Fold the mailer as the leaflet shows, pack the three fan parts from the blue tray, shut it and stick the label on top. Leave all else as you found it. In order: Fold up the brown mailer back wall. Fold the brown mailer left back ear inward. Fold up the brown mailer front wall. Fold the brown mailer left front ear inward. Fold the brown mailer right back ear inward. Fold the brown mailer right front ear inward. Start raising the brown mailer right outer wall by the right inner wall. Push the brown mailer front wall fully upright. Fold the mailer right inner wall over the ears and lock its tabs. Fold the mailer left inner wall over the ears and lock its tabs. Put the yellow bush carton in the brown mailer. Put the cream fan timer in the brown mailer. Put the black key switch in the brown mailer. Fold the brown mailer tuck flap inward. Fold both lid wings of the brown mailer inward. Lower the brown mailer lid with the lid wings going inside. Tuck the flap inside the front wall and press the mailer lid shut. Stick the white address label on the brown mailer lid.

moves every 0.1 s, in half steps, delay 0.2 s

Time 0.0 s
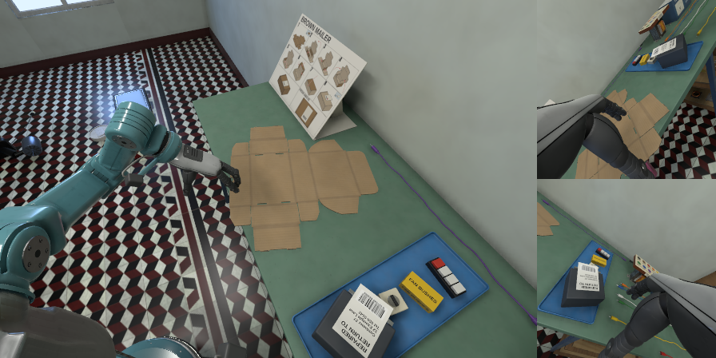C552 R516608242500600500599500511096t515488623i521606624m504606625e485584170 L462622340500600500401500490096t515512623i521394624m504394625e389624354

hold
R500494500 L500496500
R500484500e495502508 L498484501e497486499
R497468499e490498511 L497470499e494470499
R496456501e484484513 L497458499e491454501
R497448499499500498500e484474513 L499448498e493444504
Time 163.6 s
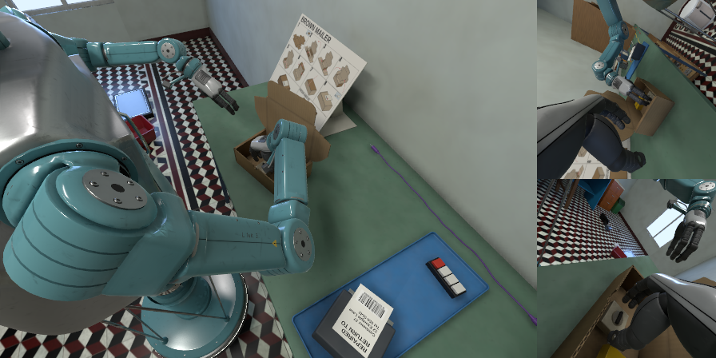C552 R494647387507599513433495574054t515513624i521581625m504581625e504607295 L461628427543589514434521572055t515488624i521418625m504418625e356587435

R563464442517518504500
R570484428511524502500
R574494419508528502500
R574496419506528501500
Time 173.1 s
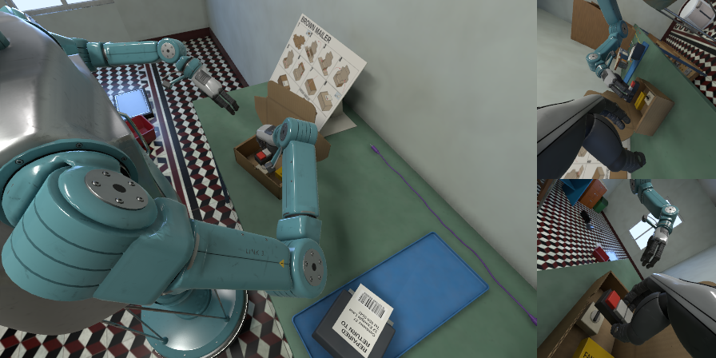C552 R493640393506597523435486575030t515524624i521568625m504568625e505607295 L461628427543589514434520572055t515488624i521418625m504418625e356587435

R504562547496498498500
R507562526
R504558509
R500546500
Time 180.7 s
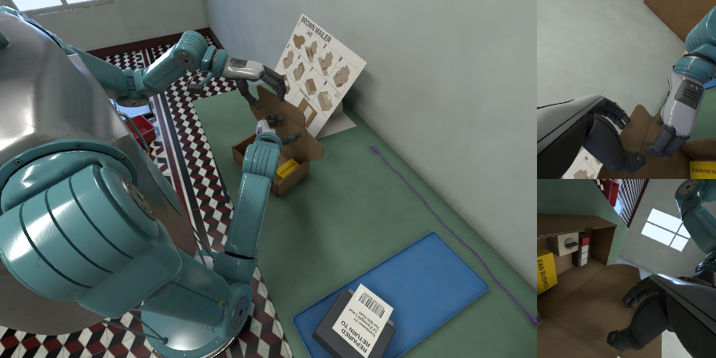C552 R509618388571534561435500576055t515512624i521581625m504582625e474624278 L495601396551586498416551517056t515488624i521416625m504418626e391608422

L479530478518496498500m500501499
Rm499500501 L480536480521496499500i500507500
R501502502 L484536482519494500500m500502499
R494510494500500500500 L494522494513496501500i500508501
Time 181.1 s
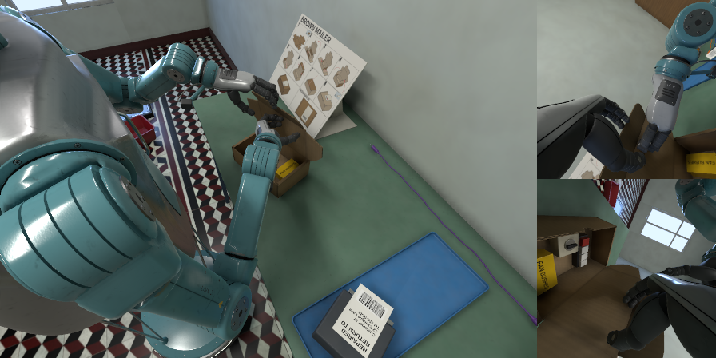C552 R509618388571534561435500576055t515512624i521581625m504582625e474624278 L490605391555583511417552522057t515488624i521416625m504417625e386612418

R485522484500498500500 L505502504502500503500i500501500m501504500
R480536470498494501500 L516486513496502505500i500497500m501504500
R482546457495486503500 L519480519495502503500i500496500
R492546448492476505500 L515484512497500502500i500495500m501504500
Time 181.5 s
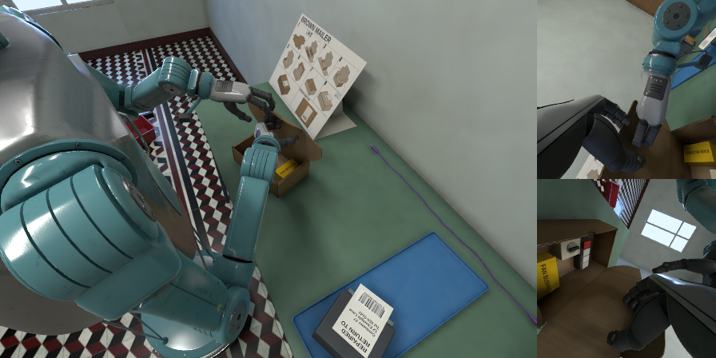C552 R506622385570535562433500575055t515512624i521581625m504582626e472624272 L490606392554583515417550523054t515488624i521422625m504417625e387613417

R503544446489468509500 L506492506i500495500
R510542446488464510500 Lm501505500
R510542446488464510500 L500500500i500495500
R511542450488468508500 Li499495500
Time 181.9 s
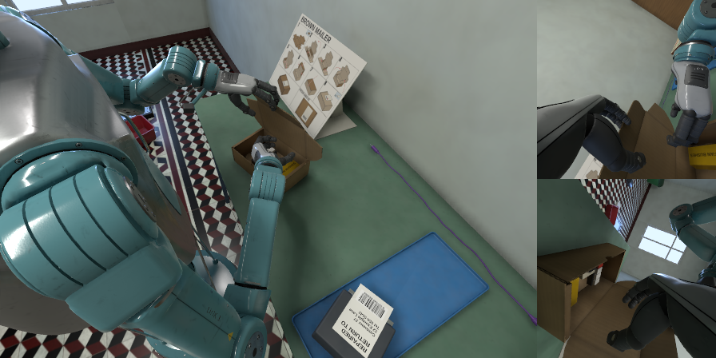C552 R505631374554543573419501559055t515512624i521582625m504582626e490615256 L492604393553584513416550522055t515488624i521421625m504417625e389611419

R510540457490474507500 Li499494500
R507536474494484506500
R502536489498492504500 Li499493500m501505500
R499534498 Lm501506500
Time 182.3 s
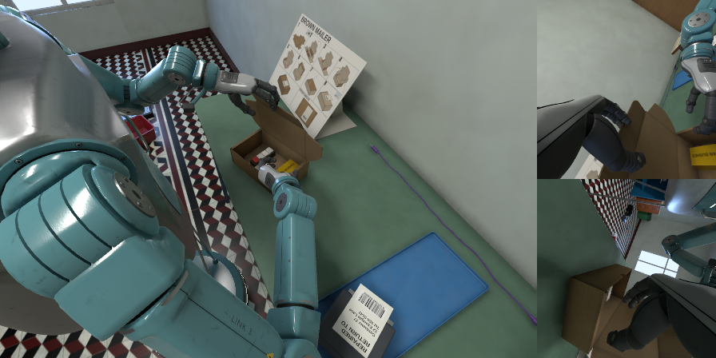C552 R507640366538550578410500544055t515512624i521582625m504582626e502603250 L492604393553584513416550522055t515488624i521420625m504417625e389611419

R498530501
R500518500 Li499492500m501506499
hold
Lm501507499
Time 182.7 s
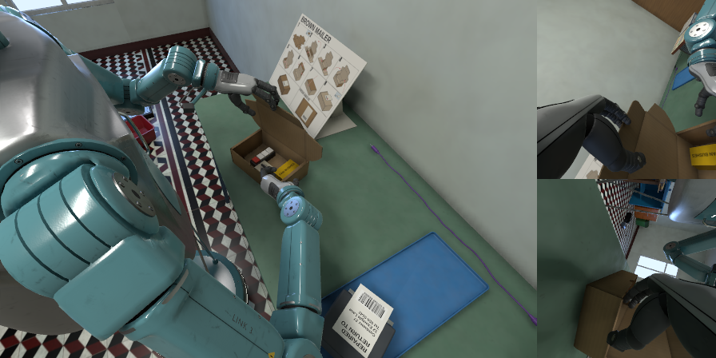C552 R507645366537550578410500543055t515512624i521582625m504582626e500605251 L492604393553584513416550522055t515488624i521420625m504417626e389611419

hold
Li499491499
R500504500 L497506495502498499500m502507498
R500506500i501500500 L491518487506496498500m502508498
R499508498 L485534481509494499500
Ri502500500 L487546484511494498500i499491500
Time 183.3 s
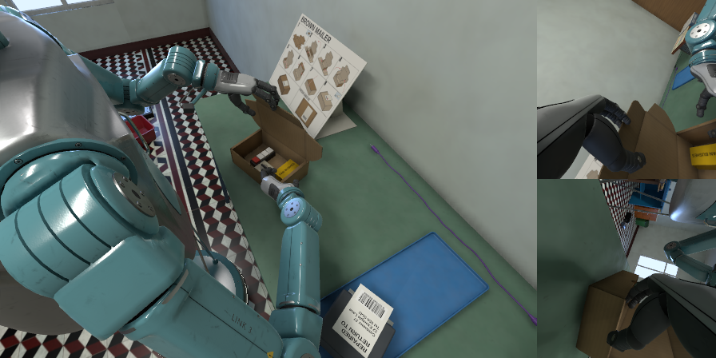C552 R507646366537550578410500543055t515512624i520582625m504582626e500605251 L492605393554583515416550522056t515488624i521419625m504416625e388613417

L493556490513494498500m502510499
R500506500 L503562498514494500500
Ri503501501 L509564503514496503500i498490500m503514499
L513560508509498503500m504515499
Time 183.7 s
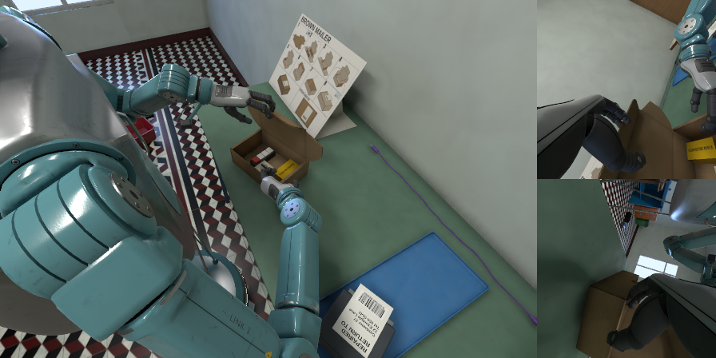C552 R507646366537550578410499543055t515512624i520581625m504582626e500605251 L489611390557579524418552523057t515488624i522420625m502413625e382617411

L515558512507498503500m504516500
L517556515505498504500i497486499m504518501
L512542511i496485499m505520503
L500520500495500510500i496483499m505522503
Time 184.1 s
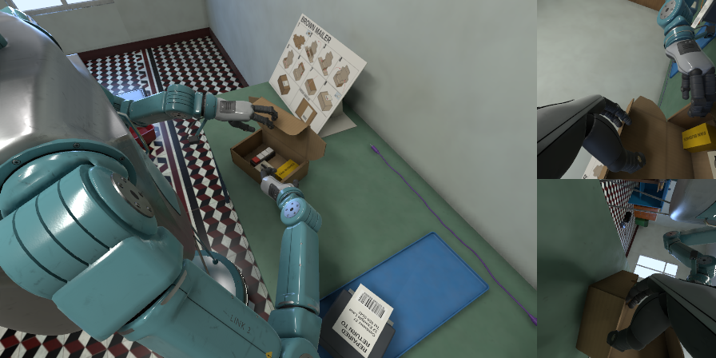C552 R507646366537550578410499543055t515512624i521582626m504582626e500605251 L492621393559574533419553526056t515488624i523423626m501412621e379619407

L490494492490500511500
L487470487489502512500i495482498m505524504
R499506498i502500499 L483450489i494481498m505525504
R499502498 L480436494498502508500i494481497m505526502
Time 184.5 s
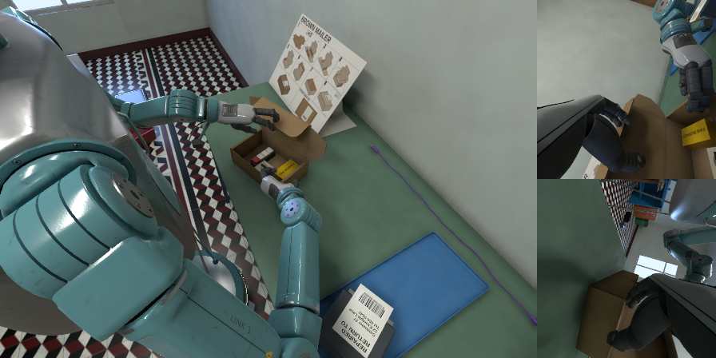C552 R507646366537550578410499543055t515512624i521582626m504582626e500605251 L491617392558575531418552525056t515488624i523422626m502412623e380619408

R499496498499498498500i502500499 L479444501500508507500i494481497m505526500
R498488497i502500500 L483468506499520510500
R499482498 L485490507496530512500i494483498m504524495
R501480497501498497500i499500500 L489502505494536513500
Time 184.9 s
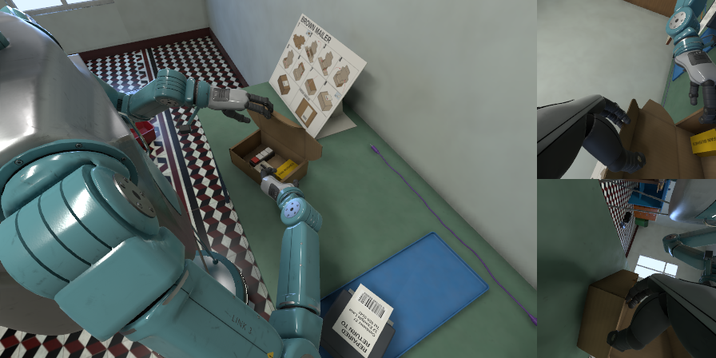C552 R507645366536550578409499542055t515512624i522582625m504582626e501605250 L487607391557577529418550529055t515488624i521419625m504417629e383614416

R501482497i498500500 L491506504494538516500m503521493
R502482499500498500500 L492510503492538517500i494486499m503520493
R503482498500496500500 L492512503492538517500i494487499m504519493
R507482496502494499500 L492512505491538515500m504518493
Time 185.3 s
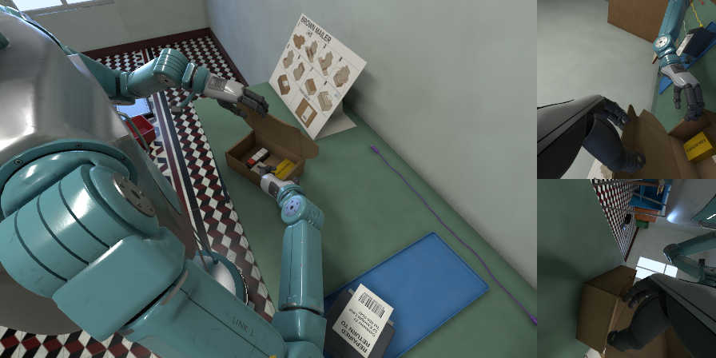C552 R506641365536550579409500541055t515512624i522582625m504582626e502603250 L485606391555583513424543548056t515488624i522416625m504419629e382602430

R509484492503494501500 L492512505492536517500
R514484489504494499500 L493514507494536516500i493490498m504516493
R517486486503492498500 L491516508497534514500i493492498
R520486487503490498500 L490514511502532506500i499506500m502506497
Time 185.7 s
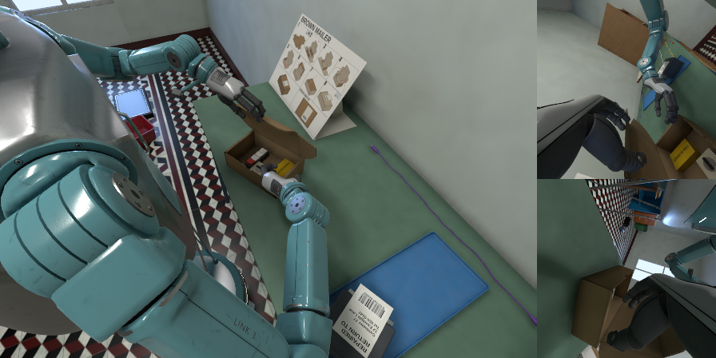C552 R508637364532548581407500537055t515512624i521582625m504582626e503601248 L483608391546588493437539567057t519489624i518407624m506429623e382592438

R520486487504490499500 L489514517507528500500t498499501i503511502m501500500
R517486486504490499500 L488518522512522492500t500500501i504510502m500497501
R518488488504492499500 L485520529519516485500m500493502
R520488490503492498500 L482522535522512479500i501504500m498488504
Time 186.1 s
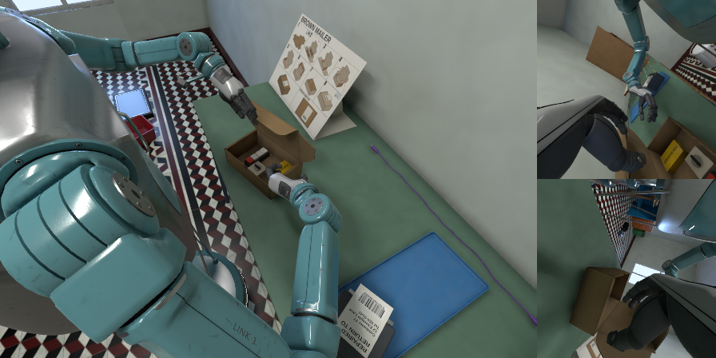C552 R512635361528546584405500531055t515512624i521582625m504582626e504600247 L481611393543589487449536579050t515488624i520413625m507435621e382589439

R520486494503494498500 L480524539526508474500i499502499m498488503
R521486499503494498500 L480526542527506473500m497490502
R523488502503496501500 L480528542529506471500m498495501
R522490505503496501500 L482528543528506470500
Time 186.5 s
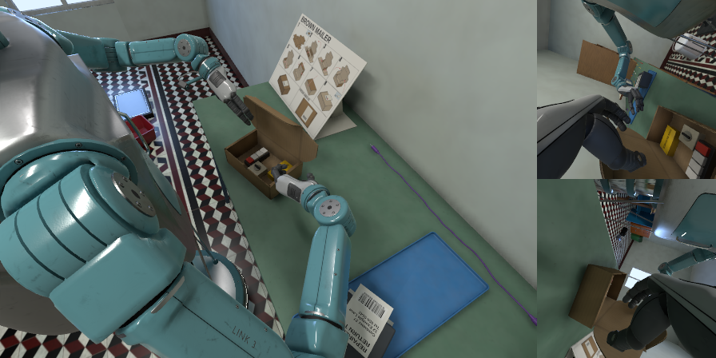C552 R516632359524544587404500526055t515512624i521582625m504582626e505599247 L478616401557582498461529587054t515489625i521418625m506422624e373589439

R522492507 L482528543528508470500
R524490511e515496516 L481528544527508473500
R524490515e516494518 L481528544527506473500
R524492515 L481528544528506470500
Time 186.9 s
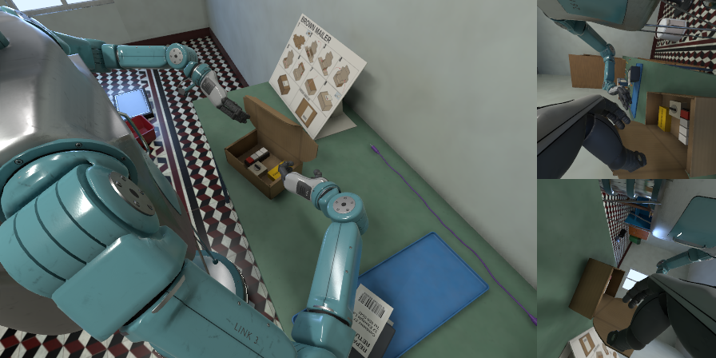C552 R520629361521542588403500524055t515512624i521582625m504582626e506599250 L474621411573568510471518594055t515489625i521418625m504418625e363589437

R524492515 L482528543528506470500
R521494515 L485526539526506474500
R517494511 L490518528519504481500
L494510513
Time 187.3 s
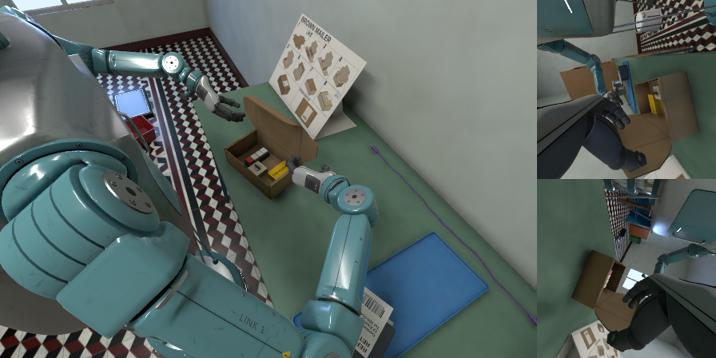C552 R525627364522542588403500524055t515512624i521582625m504582626e509599255 L471626420585549518477505597055t515489625i521418625m504418625e355591432

hold
L500500500502500499500
hold
hold
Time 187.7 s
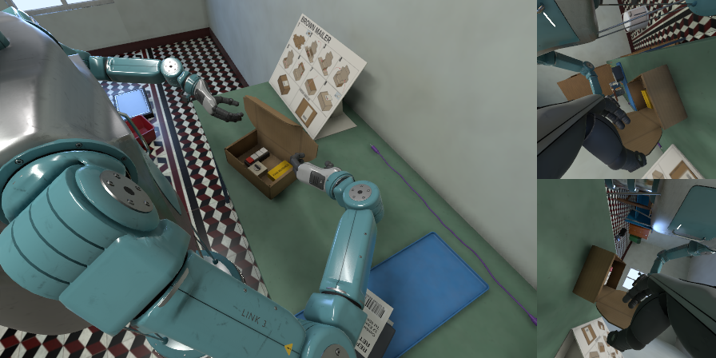C552 R527627365522542588403500524055t515512624i521582625m504582626e509599255 L470627423588542520478500598055t515489625i521418625m504418625e354593431

hold
L502500499e501514490
Le501536473
Le503552457
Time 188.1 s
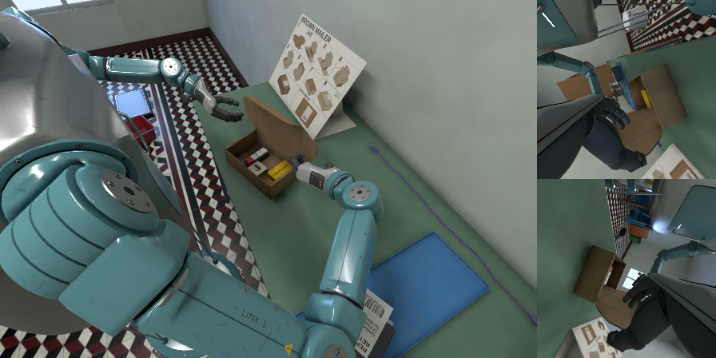C552 R526627365522542588403500524055t515512624i521582625m504582626e509599255 L470627423589542520478500598055t515489625i521418625m504418625e354594430

Le508558450
L500500500e512558445
Le518558440
L500500500e526558438
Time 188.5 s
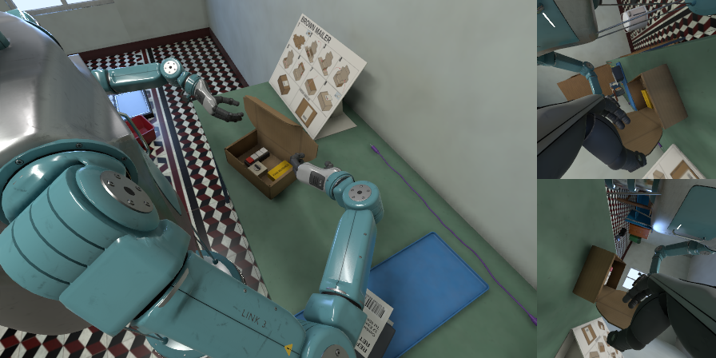C552 R526627365522542588403500524055t515512624i521582625m504582626e509599255 L470627422589542519479500598055t515489625i521418625m504418625e356605420

Le534556435
Le540552433
L500500500e548546431
Le546536442
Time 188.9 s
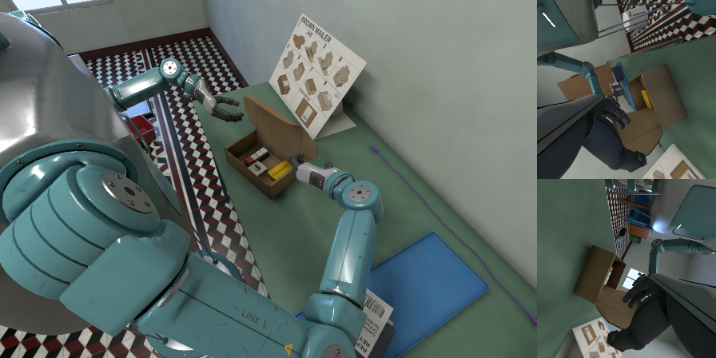C552 R526627365522542588403500524055t515512624i521582625m504582626e509599255 L470627423589542519479500598055t515489625i521418625m504418625e362616407

hold
hold
hold
hold
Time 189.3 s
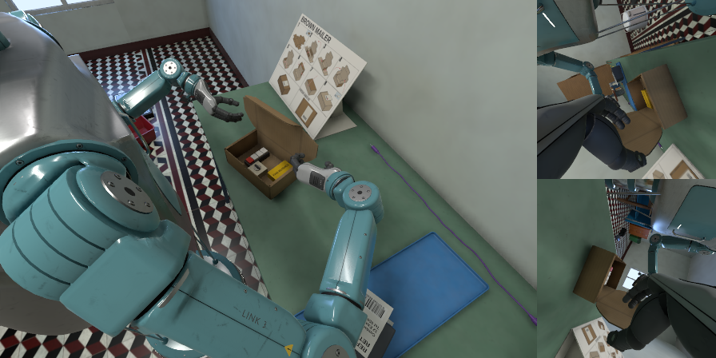C552 R526627365522542588403500524055t515512624i521582625m504582626e509599255 L470627423589542520478500598055t515489625i521418625m504418625e368621399

hold
Re492512505
Re477530515
Re465544523
Re459548529
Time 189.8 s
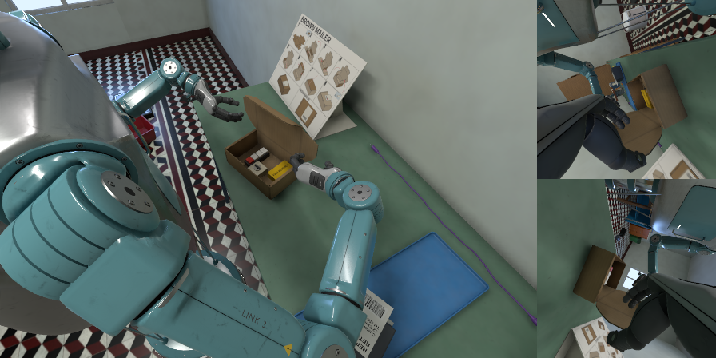C552 R526627365522542588403500524055t515512624i521582625m504582626e507602256 L470627423589542520478500598055t515489625i521418625m504418625e368621400

Re458548534
Re457546540
Re456542546
R501500502e456538550
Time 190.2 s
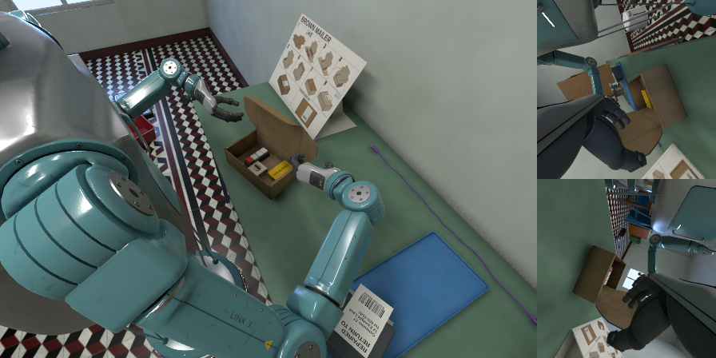C552 R527627365521542588403500524055t515512624i521582625m504582626e498612263 L470627423589542520478500598055t515489625i521418625m504418625e368621400

Re465528545
hold
R500500500
hold
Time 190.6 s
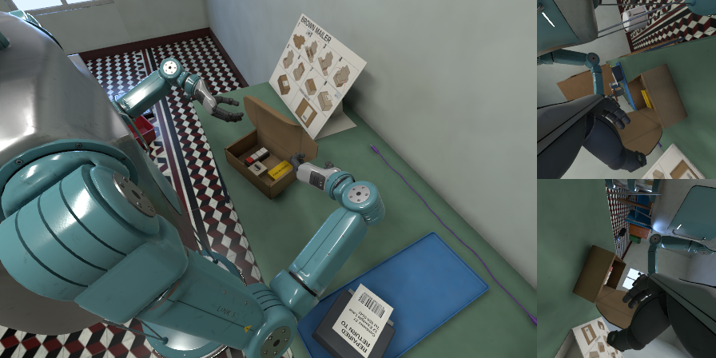C552 R527627365522542588403500524055t515512624i521582625m504582626e491617271 L470627423589542520478500598055t515489625i521418625m504418625e368621400

hold
R496500524500496500500 L518502517500508500500
R494500549500494500500 L537500528500516500500
R496500567500494500500 L554500524
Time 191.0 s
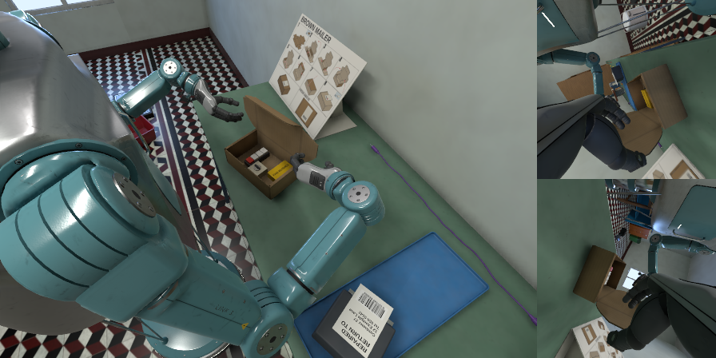C552 R526627366521542588403500523055t515512624i521582625m504582626e492617272 L471627423589542518480500598055t515489625i521418625m504418625e369621401

R496500567500498500500 L557500503
R489498553502506499500 L545500485500492500500
R481498536500514500500 L528498477500482500500e511516466
R476500518500524500500 L511500476500470500500
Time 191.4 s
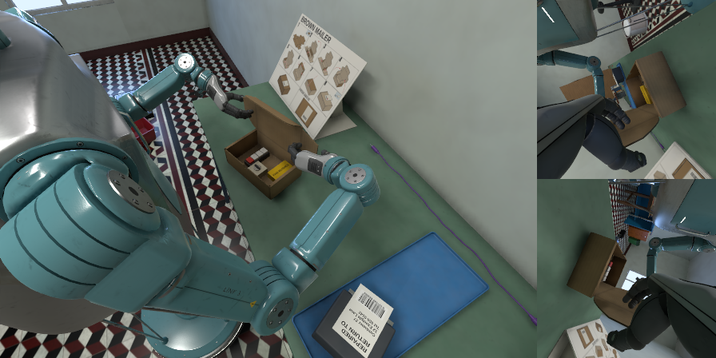C552 R525627379520542588403500522055t515512624i521582625m504582626e494616282 L482627425590542515484500599055t515489625i521418625m504418625e379620406

R477500505499534498500 L502500477500464500500
R478502500500538500500e433528482 L497500478500460500500t500498499
R477502501500540500500e432526487 L500500478500460500500i500502500m500501500e480516437
R478502503500540500500i500499500e444520479 L502502477500460500500t500491500i500505500m500502500e482512443
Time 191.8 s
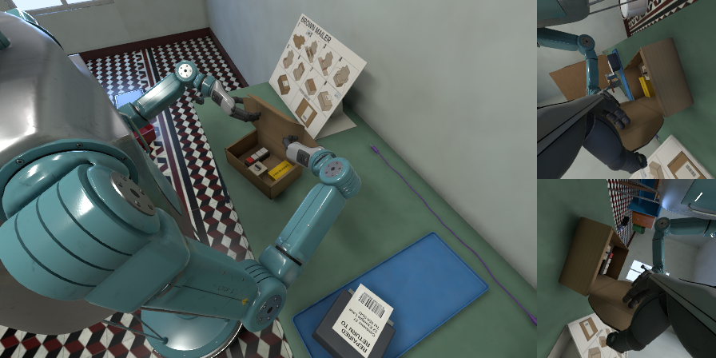C552 R522627381539543582410500543059t515508624i521582625m504582626e484621279 L483627422583542536461500592059t515492625i521418625m504418625e377624394

R476500504500540500500t500508500i500497500m500498499e458512475 L502502477500462500500t501486500i500508500m500504500e485510448
R472500504500532500500t501511500i500495500m500497499e465508480 L502500470500470500500t501489500i500505500m500502500e489506454
R467500507501522502500e470506486 L506500465500482500500t500499500i500495500m500498500e493504467
R464502511t500502500i500502500m500502500e485504491 L509500463e492500488
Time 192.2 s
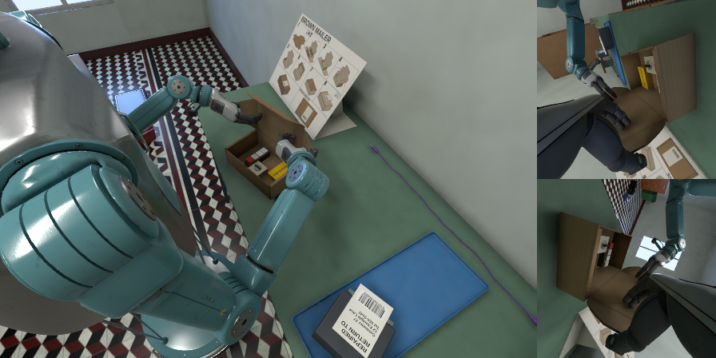C552 R519627381558543570423501563057t515509624i521580625m504581625e475624275 L483627419573542554440500580049t515487624i521424625m504421625e373626384

R464502514500502500500e491502497 L510502465500500500500t500504500m500497500e491498508
R467502515500496500500e491502501 L510502467500504500500t500502500e492498517
R471502514500494500500t500500501 L510502472500506500500
R477502513500494500500 L509500477500506500500
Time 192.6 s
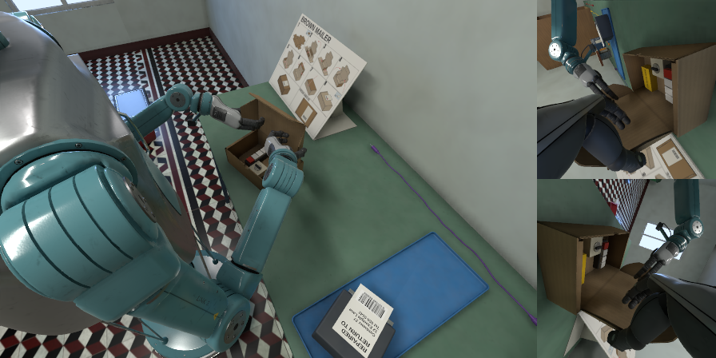C552 R511627383561542567426500568056t515511624i521581625m504582625e472625274 L484627411570542557437500578057t515490624i521418625m504418625e372625384

R482500509t501503501e509498499 L507500486t500496500
R494496499499498506500t501506500e519496492 L499496498494502502500
R508492487496502512500t501507500e526492488 L488492510488498503500t500493500
R523486473495504522500t501507500e529490486 L473484525478496507500
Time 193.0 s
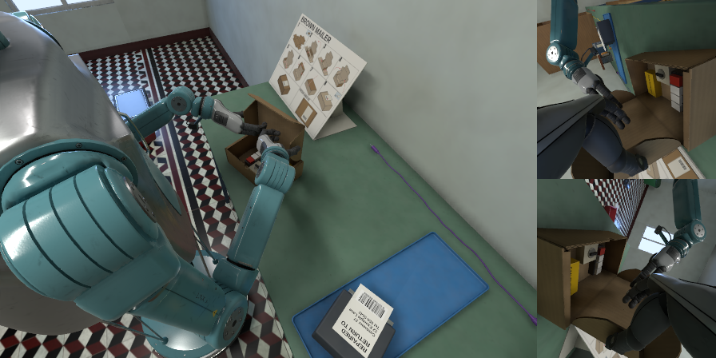C552 R507627385560543568425500566059t515507625i521581625m504582625e473625274 L486627408572542555439500579060t515493624i521418625m504418625e372626384

R531478456494506530500t501506500e530490483 L459478532470494510500t500493500
R530474435491506534500e525490469 L441474534466492510500
R523470425492508532500 L428472528469492511500
R517472427492508532500t499499500 L427470524469492511500t500501500
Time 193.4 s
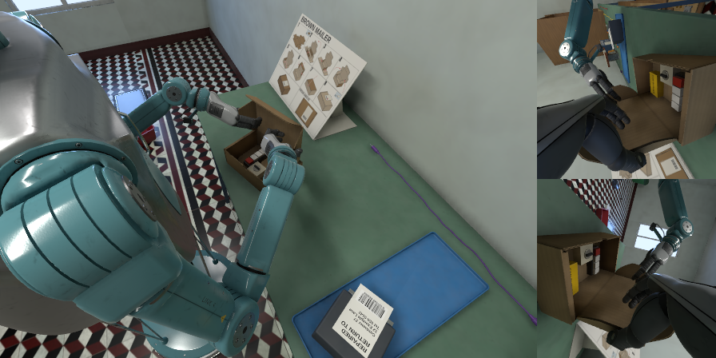C552 R513624375552557564428488569052t516514625i521581625m504582625e479623270 L477624413567557548436512576053t515486624i521418625m504418625e370624388

R517474439492508532500t499497500 L439474520469492511500t500503500
R520480465491508534500 L469480522466492510500
R523484492491508537500 L494486523464492511500
R523488506491508537500 L508488523463492512500e541500530
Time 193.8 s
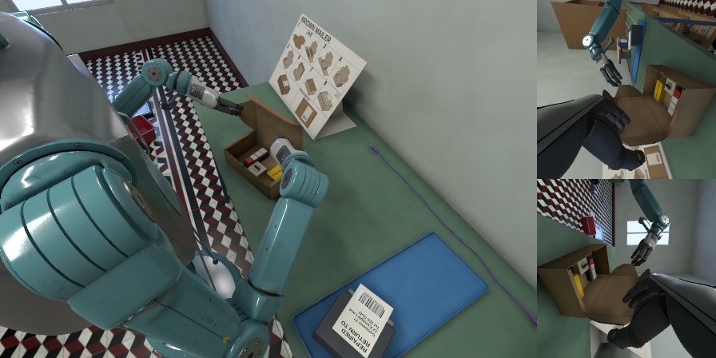C552 R516619363540572557437476574054t515513625i521581625m504582625e483620264 L465619417560572536431524568054t515487624i521418625m504418625e364622394

R522488512491508537500 L511490524463492512500e546498530
R521490510491508537500 L511488521463492512500
R523490509491508537500 L511488521464492511500
R523490509491508537500 L511490521464492511500
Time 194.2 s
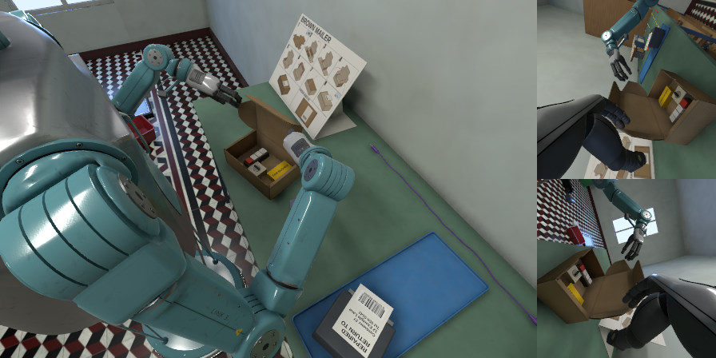C552 R520617364522584550449466579054t515512625i521581625m504582625e490618271 L466617421551584518424534556055t515488624i521418625m504418625e372621400

R523490509491508537500e524488537 L511492521463492512500
R522492512491508537500 L514492522463492512500
R521494515491508537500 L516494521464492511500
R521498517491508537500 L519498519464492511500
